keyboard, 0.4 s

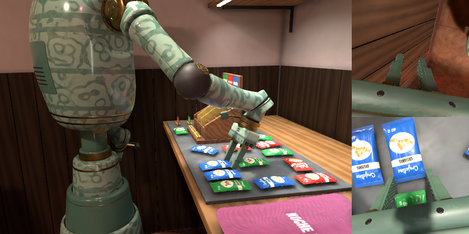R 173 349 861, -42 91 -8, -21 -1 98, 53. L -314 532 1348, -25 80 55, -5 56 -83, 26. Base. Camera 1179, 0 22 98, 100 2 0

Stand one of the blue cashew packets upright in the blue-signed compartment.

R> d3 r24 w13 l5 x3
